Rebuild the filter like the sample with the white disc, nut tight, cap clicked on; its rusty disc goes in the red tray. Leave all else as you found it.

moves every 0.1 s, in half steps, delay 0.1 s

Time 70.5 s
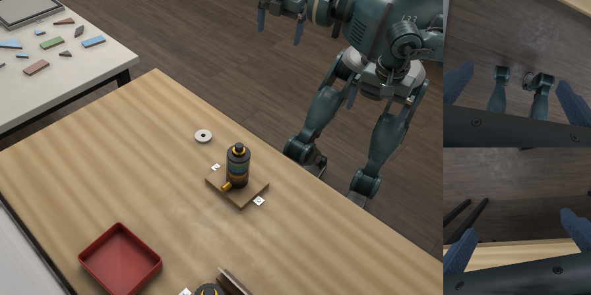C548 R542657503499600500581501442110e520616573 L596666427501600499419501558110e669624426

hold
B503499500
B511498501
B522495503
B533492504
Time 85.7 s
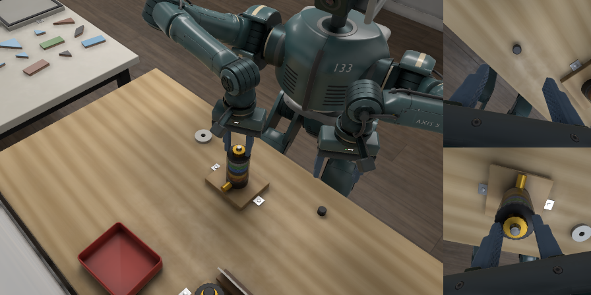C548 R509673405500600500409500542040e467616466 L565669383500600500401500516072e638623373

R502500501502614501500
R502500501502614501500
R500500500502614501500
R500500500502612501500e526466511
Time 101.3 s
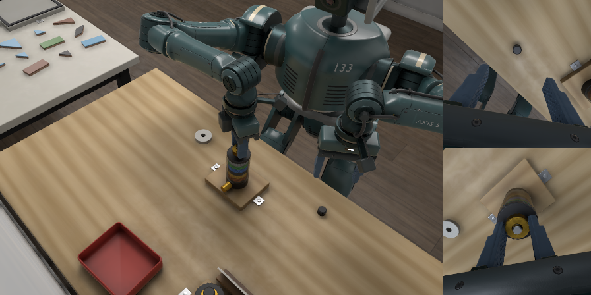C548 R511672405500600501541500409030e462629461 L565669383500600500401500516072e638623373

R496498498496386500500
R496498498496386500500
R496498498498390499500e498516495
R496498498498394499500
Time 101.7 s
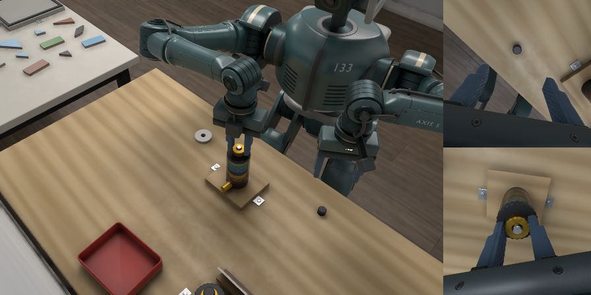C548 R511672405500600500595500469030e462633460 L565670383500600500401500516072e638623373

R496500498498442499510
R496500498498520499509
R498500499500582500500
R502500501502608501500e503476508
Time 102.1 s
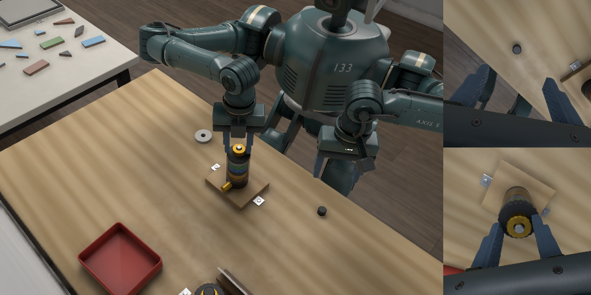C548 R510672405500600500599500486039e461635459 L565669383500600500401500516072e638623373

R503498499502614501500
R500498500502614501500
R500500500502614501500
R500500500503614499500e504476510
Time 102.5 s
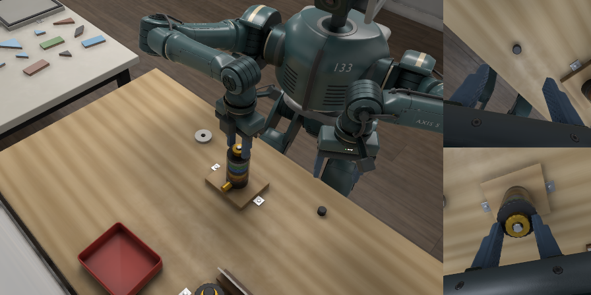C548 R510672405500600500557500418039e462630461 L565670383500600500401500516072e638623373

R500500500500614500500
R500500500502614501500
R502500501502614501500
R500500500502614501500e507474509
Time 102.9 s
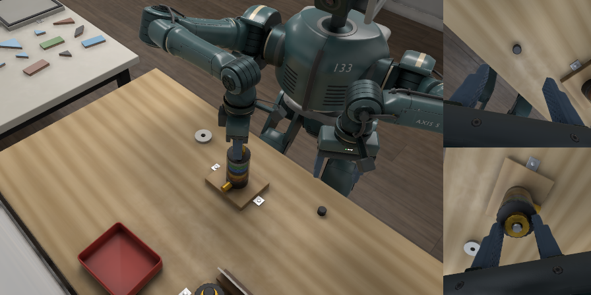C548 R510672405500600500478500403039e463625463 L565669383500600500401500516072e638623373

R500500500502614501500
R500500500502614501500
R500500500502614501500
R500500500500614500500e512470512
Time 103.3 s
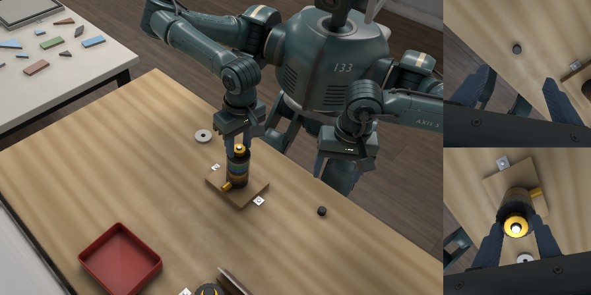C548 R510672405500600500413500451039e465620464 L565670383500600500401500516072e638623373

R500500500500614500500
R500498500502614501500
R500500500503614499500
R500500500502614501500e517470511
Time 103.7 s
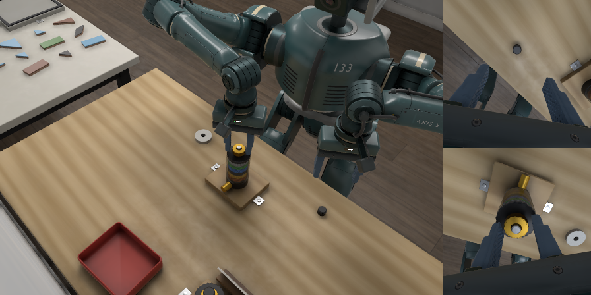C548 R510672405500600500405500532039e467615466 L565670383500600500401500516072e638623373

R499500502502614501500
R502500501502614501500
R500500500502614501500
R500500500502614501500e527464509
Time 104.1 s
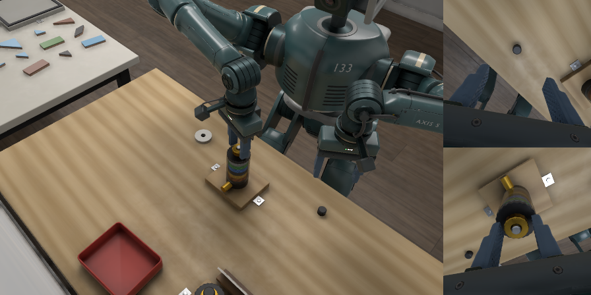C548 R510672405500600500460500592039e471608468 L565669383500600500401500516072e638623373

R500500500502612501500
R500500500502606501500
R500500500500558500487
R500500500500478500500
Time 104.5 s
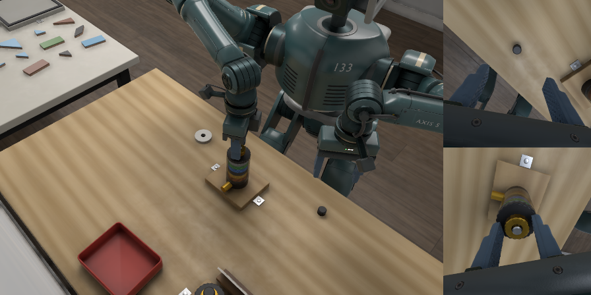C548 R510672405500600500535500594039e476602470 L565670383500600500401500516072e638623373

R500500500498416499500
R500500500498392499500
R500500500498386499500e475530492
R499500502498386499494
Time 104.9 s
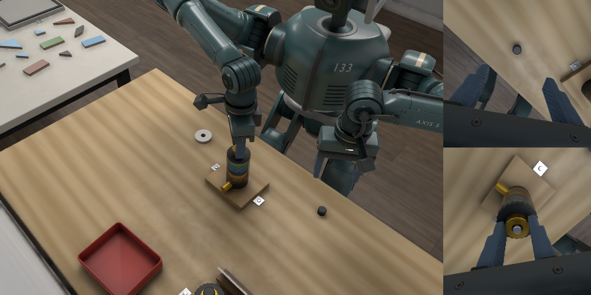C548 R510672405500600500478500598030e473605469 L565670383500600500401500516072e638623373

R499500502498386499500
R499500502498386499500
R499498502498386499500e483528495
R499498502498386499500
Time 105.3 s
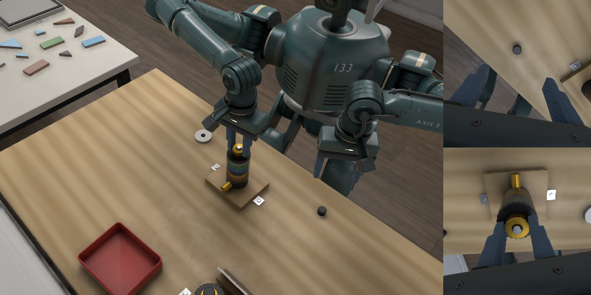C548 R510672405499600500413499549030e469612467 L565670383500600500401500516072e638623373

R499498502498386499500
R498498504499386497500
R497498503499384497500e484526496
R497498503498384499500
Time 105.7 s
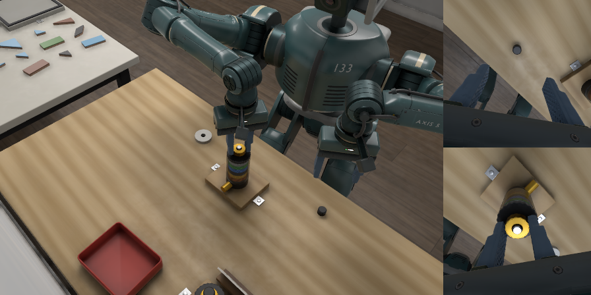C548 R510672405500600500405500469030e466618465 L565669383500600500401500516072e638623373

R497498503498386499500
R497498503498386499500
R495498502498386499500e493520495
R496498500497386501500
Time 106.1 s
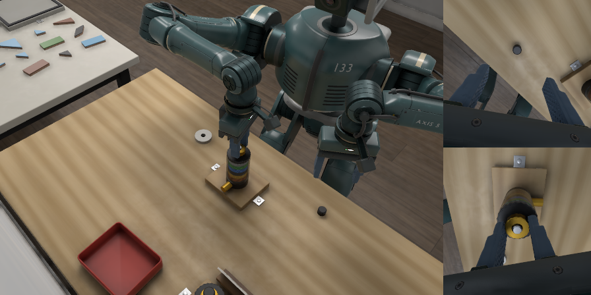C548 R511672405500600500460500408030e463624463 L565670383500600500401500516072e638623373

R496498500497386501500
R496498500497386501500
R496498500497386501500e497518492
R496500500496386500500
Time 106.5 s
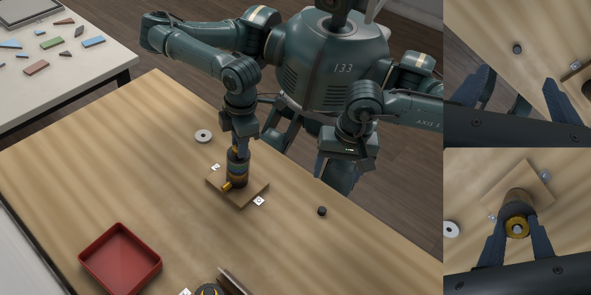C548 R511672405500600501541500409030e462629461 L565669383500600500401500516072e638623373

R496500498496386500500
R496500498496386498500
R496500498498390499500e497514497
R498500499496394498500
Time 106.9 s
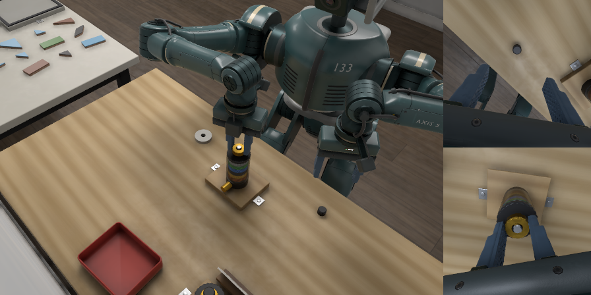C548 R510672405500600500595500468030e462633459 L565669383500600500401500516072e638623373

R498498499497410501500
R498496499497436501500
R498494499499462502500
hold
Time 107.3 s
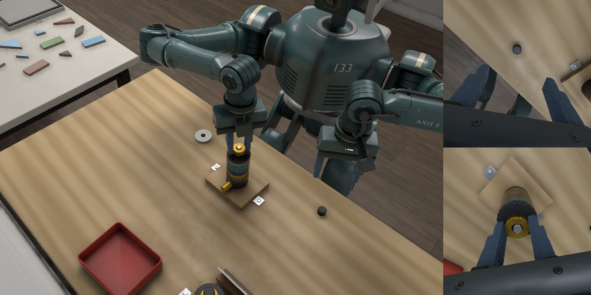C548 R510672405500600500597500525030e461636459 L565670383500600500401500516072e638623373

R498498499500496500500
hold
hold
R498482499
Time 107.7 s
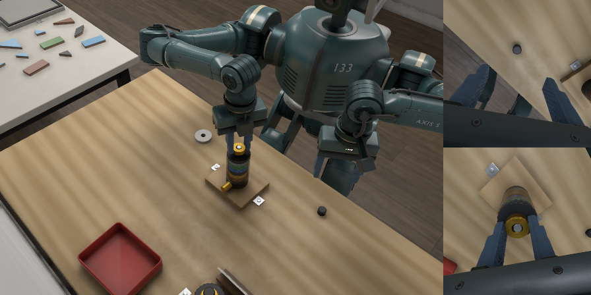C548 R510671405500600500596500529030e461636458 L565669383500600500401500516072e638623373

R496464500500502500500
R484458508500510500500e498466521
R464464518499518502500e489458541 L495498502
R446482531500528500500e474478556 L470494514
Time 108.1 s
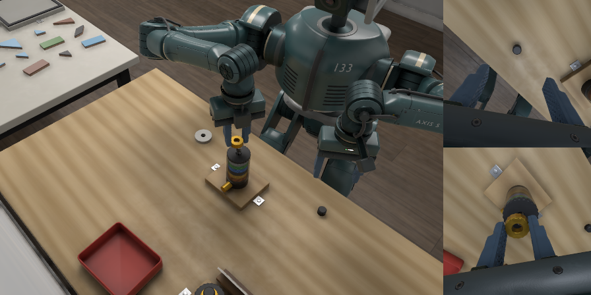C548 R508665406500600500597500525030e462632460 L565669383500600500401500516072e638623373

R431502540500536500500e465504563 L442490525
R424520542502540501500e461518568 L416486534
R427534541502538501500e465522568 L404484538
R429552540502538501500 L399484540
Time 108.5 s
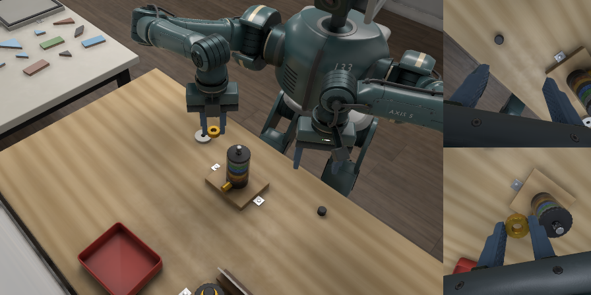C548 R494666414500600500600500499030e455631473 L551667388500600500401500516072e627619373

R431566540500540500500 L398486542
R432574539500540500500 L398490542
R434576538500540500500 L400496543e399490534
R440580534502540501500 L403500540e406494539
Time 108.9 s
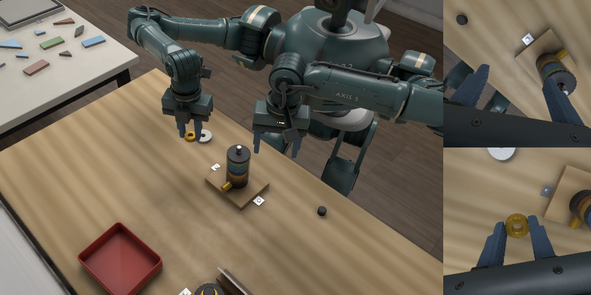C548 R479680423500600500596500471030e449639488 L530664397501600500401501516072e604615377

R449582529500536500500 L411506536e415502536
R464584519499522502500 L437532526502500501500e440516520
R478582512499510502500 L463558515e466524503
R491562505 L488568504
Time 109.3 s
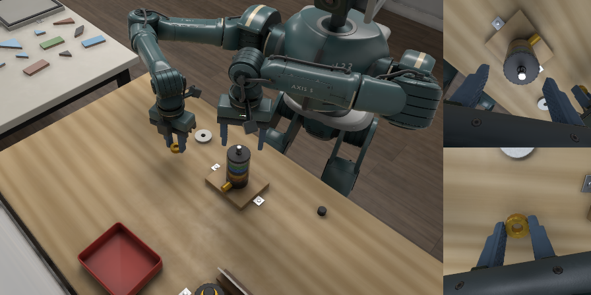C548 R470698429500600500587500451030e446647499 L514669403501600500401501515072e586616384

R497534501500500500500 L497564501499500502500
R500514500 L500552500
L500538500
L500520500
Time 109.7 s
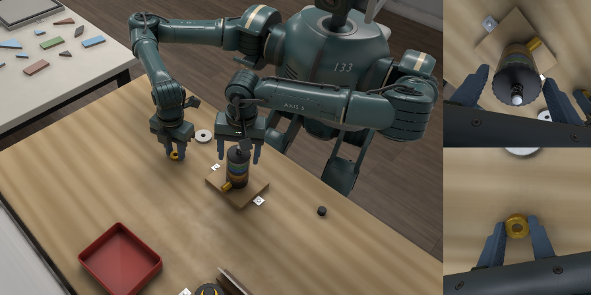C548 R469705429500600500587500451030e446650500 L513681404500600500401500516072e583621382

hold
hold
L500500500500500500482
hold
hold
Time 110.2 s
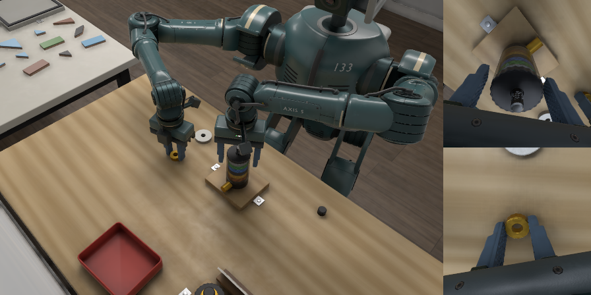C548 R469705429500600500587500451030e446650500 L513683404500600500401500515070e583622381

hold
hold
hold
R500502500500500500510 L501470498500500500496
R500502500500500500509 L501438498
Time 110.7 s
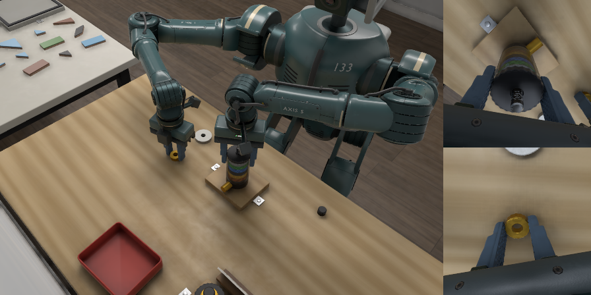C548 R469705429500600500587500451030e446650500 L513683404500600500401500515057e583622381

L500414500e507462520
L500406500e505460524
L500402500e503462525
R501492498500500500527 L503408497e503468523
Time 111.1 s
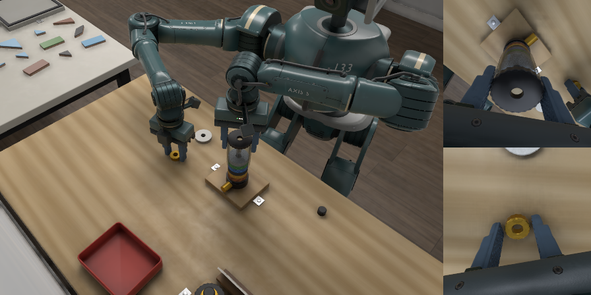C548 R469705429500600500587500451039e446650500 L513667403500600500401500515057e585616385

R500464500 L517430485e515476511
R500432500 L534456471e532486492
R500406500 L557486452e556496469
R500396500 L572514441e574508457
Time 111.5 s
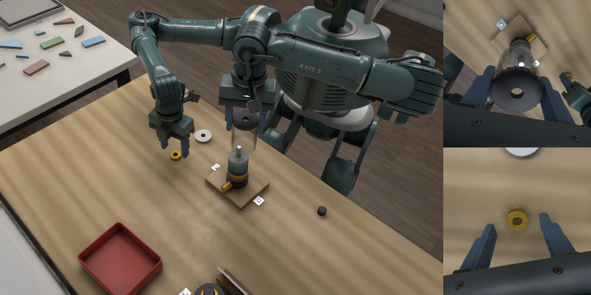C548 R469698429500600500587500451062e446648500 L516651401500600500401500515057e588611387

R500408500 L573544440e577522452
R500432500500504500500 L564564445e571532456
R500464500500526500500 L555580451
R500488500500556500500 L547588459
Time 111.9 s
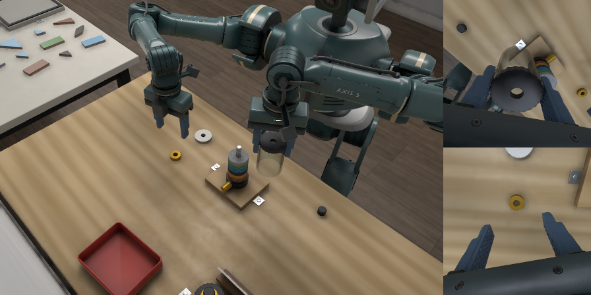C548 R469679429500600500587500450066e447641498 L531659389500600500401500515057e604614377

R500500500503584499500 L541594465
R500502500503604499500 L537596470
R500502500502612501500 L524592480e523536481
R500500500500614500500 L514584488
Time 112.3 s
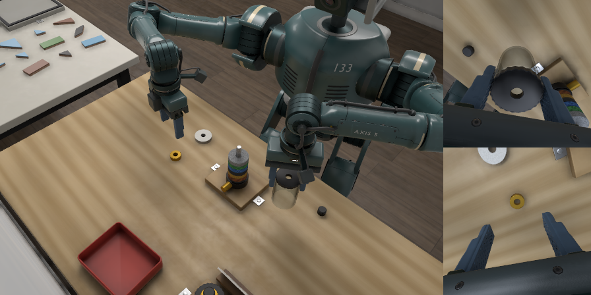C548 R469678429500600500547500412066e447641498 L540679381500600500401500516057e614625370

R500500500500614500500 L506560496
R500500500501612498500 L503534499
R500500500503596499500e501492503 L500512500
R500500500502574501500
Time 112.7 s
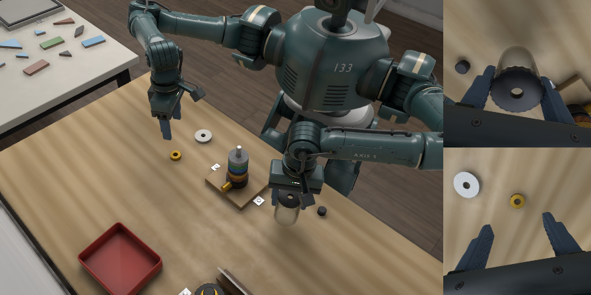C548 R469678429500600500467500406066e447640498 L542692379500600500401500516057e615630368

R500500500500542500500
hold
R500500500500502500500
hold
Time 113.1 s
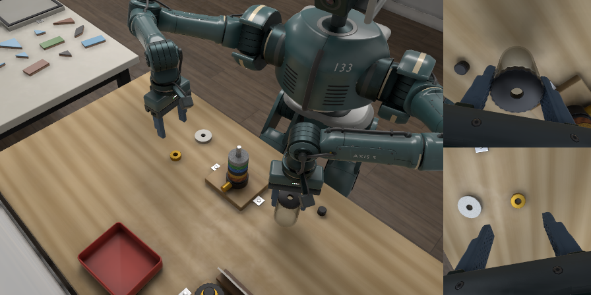C548 R469678429500600500436500423066e447639499 L542692379500600500401500516057e615630368

hold
L500500500500500500510
hold
hold
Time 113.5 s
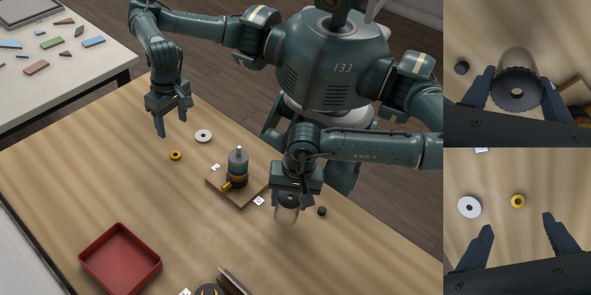C548 R469677429500600500436500423066e447639499 L542693379500600500401500516059e615630368

hold
R500502500498502499500 L500494500500500500503
R503504499489506491500 L500462500
R504506500480512481500 L497426501500500500496
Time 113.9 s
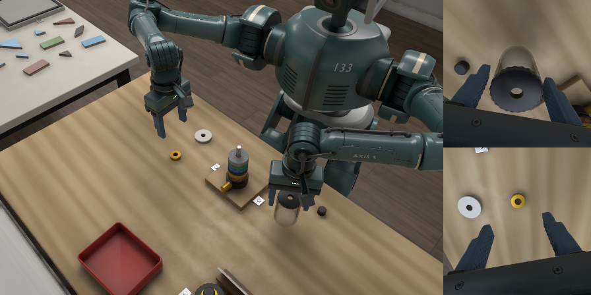C548 R469678429500600500436500423066e447639499 L542692379500600500401500516070e615630368

R504508500475516477500 L490404509e492456518
R504508500473516476500 L476402520e477452523
R505506498473516476500 L456420538e452458527
R505504498473516476500 L436442554e431466530
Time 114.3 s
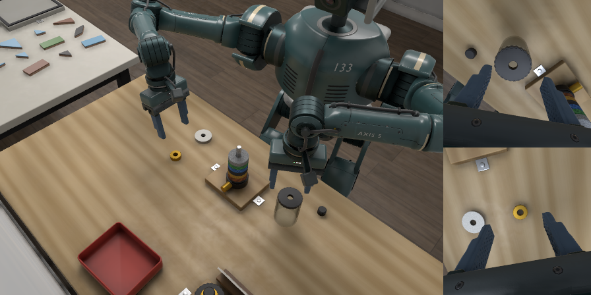C548 R470679429514597482429498430066e447644509 L540674381500600500401500515066e613622371

R504506500473516476500 L423464565e416474534
R503506499473516476500 L419478568e413482537
R503506499473514476500 L419494568e414492540
R503502499476514479500 L425508564e421500538
